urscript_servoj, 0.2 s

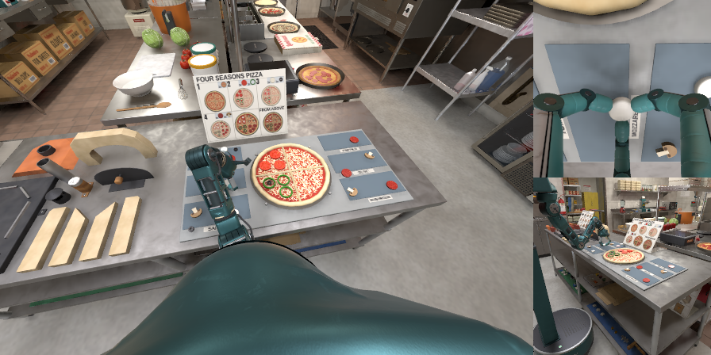R joints -16 27 111 -29 -105 -149, 514 70 48, 0 0 -100, -86 50 0, 26, tips 0 -22 136, 18 10 137, -18 11 136. Torso joints 626. Base. Head -10 55. Camera 101 -13 650, 56 -10 -82, -18 -98 0
servoj([-0.2752, 0.4631, 1.9310, -0.4983, -1.8314, -2.6085])
rq_move(211)
set_thumb([0.000, -0.022, 0.136])
set_index([0.018, 0.010, 0.137])
set_middle([-0.018, 0.011, 0.136])
set_torso([0.626])
set_base([0.000, 0.000, 0.0000])
set_head([-0.1827, 0.9594])

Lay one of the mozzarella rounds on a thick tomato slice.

servoj([-0.2750, 0.4684, 1.9320, -0.4988, -1.8380, -2.6126])
rq_move(236)
set_thumb([0.000, -0.020, 0.135])
set_index([0.015, 0.008, 0.134])
set_middle([-0.015, 0.009, 0.134])
set_base([0.000, 0.000, 0.0003])
set_head([-0.1811, 0.9594])
